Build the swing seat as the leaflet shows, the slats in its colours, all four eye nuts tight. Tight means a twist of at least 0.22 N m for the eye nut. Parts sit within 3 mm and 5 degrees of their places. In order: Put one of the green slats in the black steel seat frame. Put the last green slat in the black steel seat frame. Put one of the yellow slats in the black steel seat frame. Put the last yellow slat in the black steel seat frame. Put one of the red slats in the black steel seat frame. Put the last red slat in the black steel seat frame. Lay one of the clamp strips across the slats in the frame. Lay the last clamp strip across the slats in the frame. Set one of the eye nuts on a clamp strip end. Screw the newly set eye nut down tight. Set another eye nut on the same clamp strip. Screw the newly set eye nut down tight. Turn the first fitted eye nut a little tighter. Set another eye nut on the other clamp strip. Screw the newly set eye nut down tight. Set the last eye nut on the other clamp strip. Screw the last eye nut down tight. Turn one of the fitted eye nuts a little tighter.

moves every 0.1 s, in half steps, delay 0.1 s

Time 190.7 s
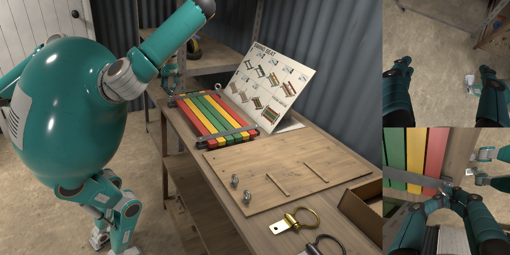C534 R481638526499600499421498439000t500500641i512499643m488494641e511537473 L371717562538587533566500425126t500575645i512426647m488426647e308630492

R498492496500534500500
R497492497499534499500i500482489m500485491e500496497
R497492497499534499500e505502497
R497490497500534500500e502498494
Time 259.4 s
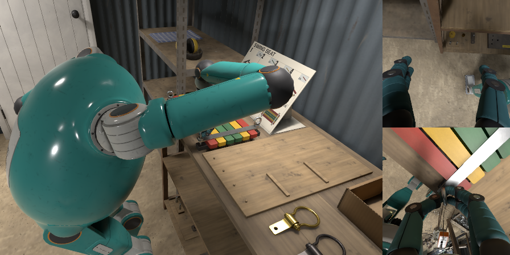C534 R515638446500600499593499462000t500493643i512505645m488506645e549562382 L432717515546587519538500407126t500575645i512426647m488426647e350630469

R499494504503536503500
R499494504503536503500e498490496
R500494503501538501500
R499494504501538501500
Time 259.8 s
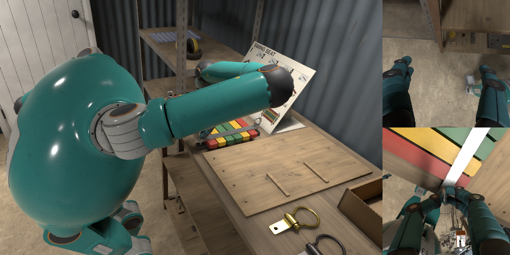C534 R516638446500600499579499438000t500493643i512505645m488506645e548560382 L432717515546587519538500407126t500575645i512426647m488426647e350630469

R499494504503536503500
R502494504503536503500
R502494504503538503500
R502494504501538501500
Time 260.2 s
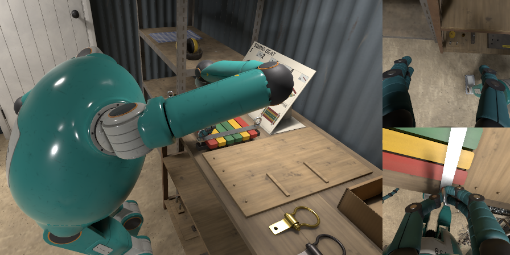C534 R516638446500600498559499419000t500493643i512505645m488506645e548559382 L432717515546587519538500407126t500575645i512426647m488426647e350630469

R502494504501536501500e497488497
R502494504504538501500
R502494504504538501500
R502494504503538500500
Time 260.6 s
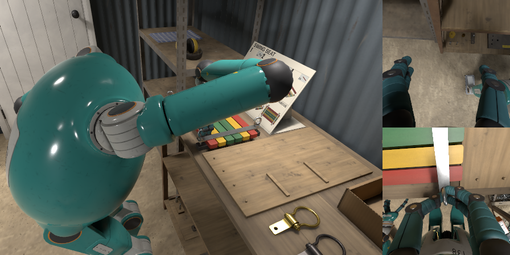C534 R515638446499600498534499406000t500493643i512505645m488506645e548558382 L432717515546587519538500407126t500575645i512426647m488426647e350630469

R503494505503536500500
R503494505504536501500
R504494504504538501500e496488496
R504494504503538500500
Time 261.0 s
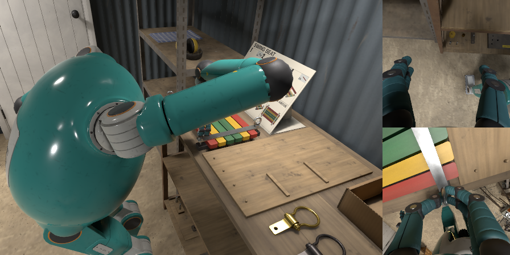C534 R515638445499600498507498400000t500493643i512505645m488506645e547556382 L432717515546587519538500407126t500575645i512426647m488426647e350630469

R504494504503538500500
R504494504503538500500t500526482i500475484
R504494504504534498500
R504494504504522498500
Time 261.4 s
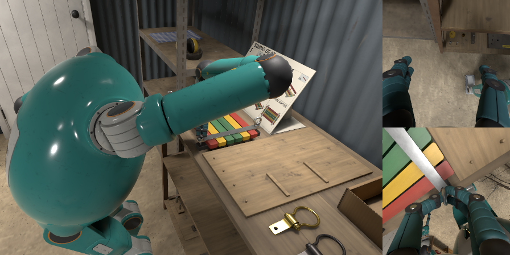C534 R515638445499600498479497402000t500493643i512504645m488506645e547555382 L432717515546587519538500407126t500575645i512426647m488426647e350630469

hold
hold
R504494504503514500500
R504494504503528500500
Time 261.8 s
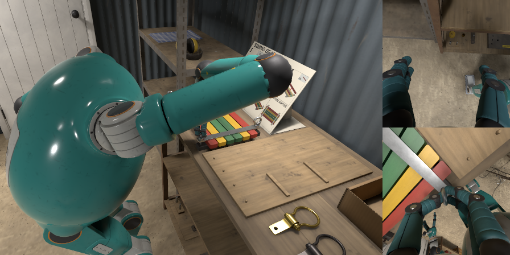C534 R515638445499600498472498404000t500493643i512504645m488506645e547555382 L432717515546587519538500407126t500575645i512426647m488426647e350630469

R504494504504532498500
R504494504504530498500
R506494502504520498500
hold
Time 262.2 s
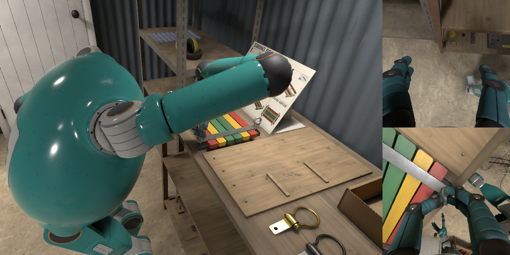C534 R515638445498600498452497412000t500493643i512504645m488506645e547554382 L432717515546587519538500407126t500575645i512426647m488426647e350630469

hold
R506494502504514498500e494488498
R506494502504528498500
R506494502501534499500
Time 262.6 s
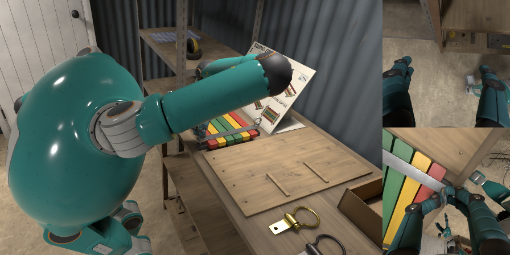C534 R515638445498600498445498417000t500493643i512504645m488506645e546553382 L432717515546587519538500407126t500575645i512426647m488426647e350630469

R506494502501530499500
R506494502503520497500
hold
hold
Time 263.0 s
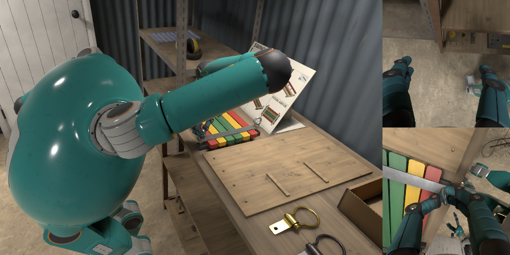C534 R515638445498600498431497428000t500493643i512504645m488506645e546553382 L432717515546587519538500407126t500575645i512426647m488426647e350630469

R504494501504514498500
R504494501504528498500
R504494501501532499500
R504492501501530499500
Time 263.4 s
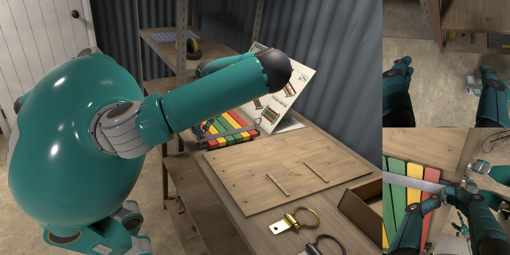C534 R515638445498600499422498437000t500493643i512504645m488506645e545552382 L432717515546587519538500407126t500575645i512426647m488426647e350630469

R504492501503520497500
hold
hold
R504494501503512497500
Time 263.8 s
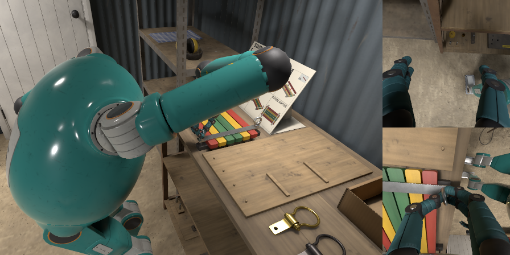C534 R515638445498600499416497446000t500493643i512504645m488506645e545552382 L432717515546587519538500407126t500575645i512426647m488426647e350630469

R504494501503526497500
R504492501501530499500e493484499
R506492500501528499500
R506494500501518496500
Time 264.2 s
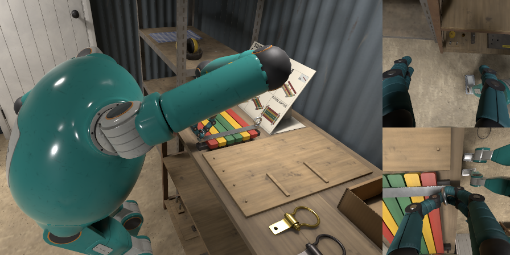C534 R515638445497600499408497462000t500493643i512504645m488506645e545550382 L432717515546587519538500407126t500575645i512426647m488426647e350630469

hold
hold
R503492500503512497500
R503492500503524497500
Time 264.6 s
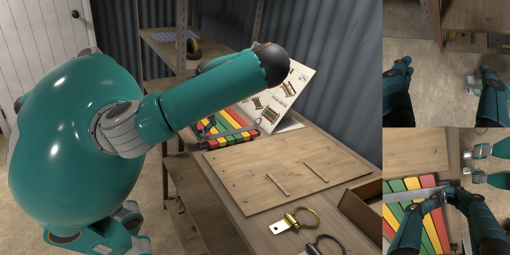C534 R515638445498600499406498467000t500493643i512504645m488506645e544550382 L432717515546587519538500407126t500575645i512426647m488426647e350630469

R503492500501530499500
R503492500500528497500
R503494500501518496500
hold
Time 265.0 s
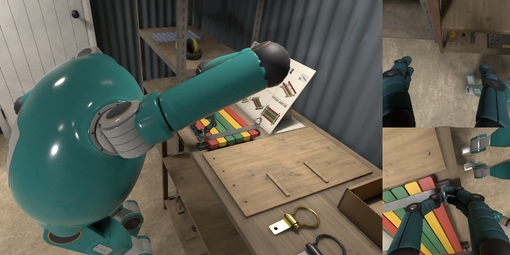C534 R515638445498600499401498486000t500493643i512503644m488508646e544549382 L432717515546587519538500407126t500575645i512426647m488426647e350630469

Ri500477486m500476488
hold
R503494497500496497500t500521487i500482490m500481491
R504494498500472497500t500508496i500494497m500493497
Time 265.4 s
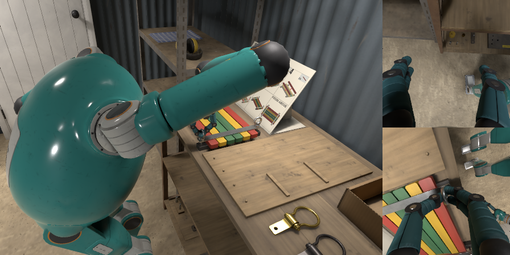C534 R515638445498600499401498485000t500493643i512503645m488508646e544549382 L432717515546587519538500407126t500575645i512426647m488426647e350630469

R504494498500450497500t500499500i500501500m500501500
R506494500501460499500t500498500i500501499m500503500
R504494501501478499500t500497500i500501499m500505501
R503496500501490499500t500496500i500501499m500505501
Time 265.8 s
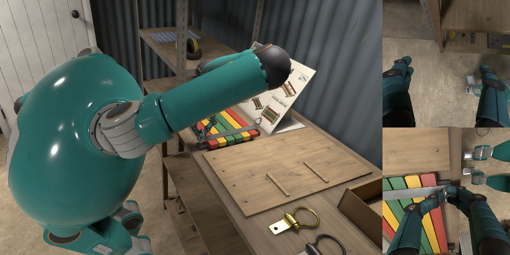C534 R515637445498600499409498460003t500490644i512509646m488510646e545551382 L432717515546587519538500407126t500575645i512426647m488426647e350630469

R500498500501494499500t500486501i500513500m500512501
R500500500t500482501i500522499m500517500
R500500500i500520500m500514500
Ri500510501m500509500
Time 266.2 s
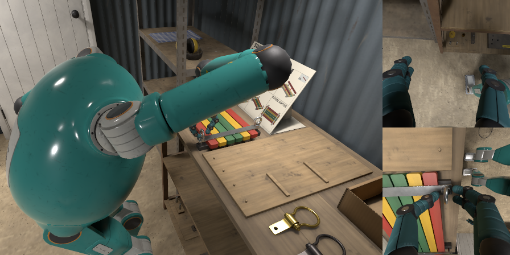C534 R515637445499600500410499457036t500473645i512527646m488525646e545550381 L432717515546587519538500407126t500575645i512426647m488426647e350630469

Ri500502501
hold
hold
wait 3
R500500500499466499500e499500504
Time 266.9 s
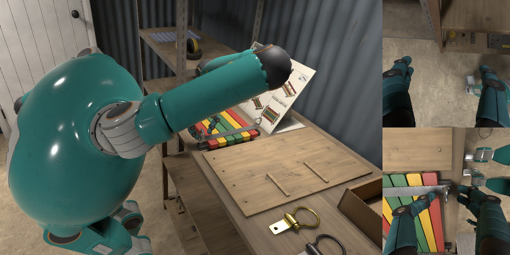C534 R515637445499600500410499457041t500471645i512529646m488529647e545550381 L432717515546587519538500407126t500575645i512426647m488426647e350630469

R500500500497430497500
R501500501499418499500
R503500503500418500500
R504502501500418500500
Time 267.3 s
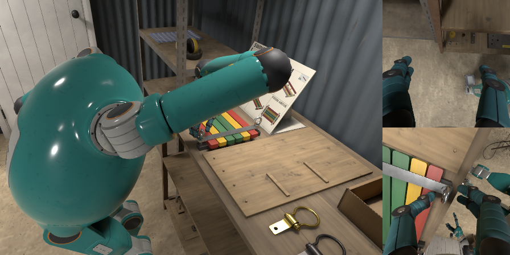C534 R516637445500600499447499415041t500471645i512529646m488529647e546553382 L432717515546587519538500407126t500575645i512426647m488426647e350630469

R501500501500418500500e504510498
R501500501500418500500
R502500504500418500500
R502502504500420500500
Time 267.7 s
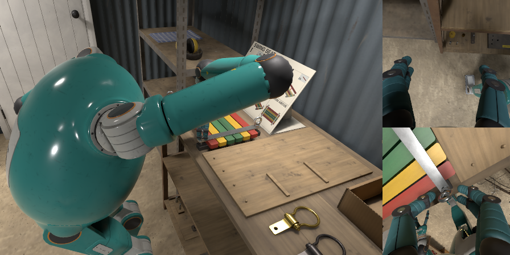C534 R516637446500600499506499400041t500471645i512529646m488529647e547556381 L432717515546587519538500407126t500575645i512426647m488426647e350630469

R502500504499418499500e502510507
R500500503499418499500
R497500503499418501500
R496502502499418501500
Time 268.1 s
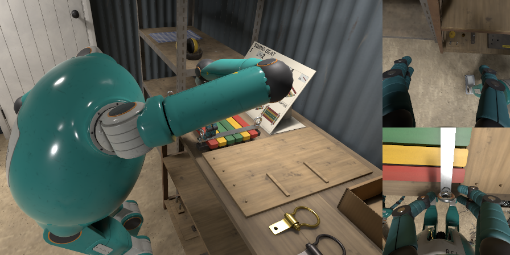C534 R516637446500600498563499422041t500471645i512529646m488529647e548559382 L432717515546587519538500407126t500575645i512426647m488426647e350630469

R497500500500418500500e503508500
R497500500500416500500
R499500501499418501500
R497500500499418501500
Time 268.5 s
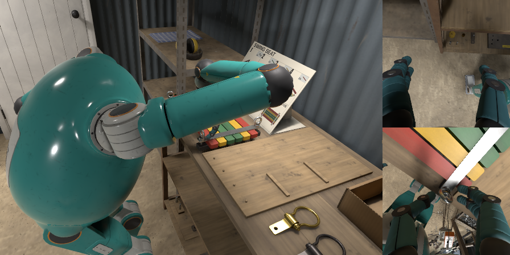C534 R515637447500600499596499474041t500471645i512529646m488529647e549562382 L432717515546587519538500407126t500575645i512426647m488426647e350630469

R497500500500418500500e501508501
R497500500500418500500
R496500499499424501500
R499502499499452501500
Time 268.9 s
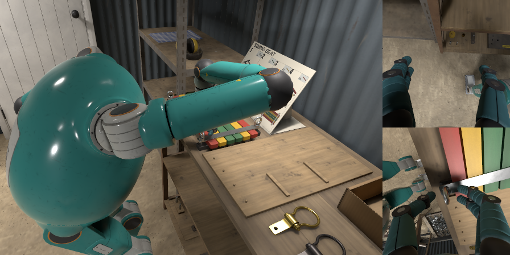C534 R515637447500600499594500534041t500471645i512529646m488529647e550564382 L432717515546587519538500407126t500575645i512426647m488426647e350630469

R500500500
hold
hold
Rt500503500i500496500m500496500
R500500500500502500500t500504500i500495500m500495500
